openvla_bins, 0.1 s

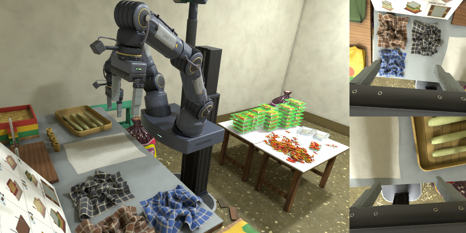R -312 -30 1266, -7 92 39, -59 -35 72, 110. L -137 -36 671, -15 93 33, -59 -35 72, 110. Base. Camera 1390, 7 -92 -39

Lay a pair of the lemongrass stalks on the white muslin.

125 127 130 128 122 125 162 128 128 128 128 128 128 255 128 128 128
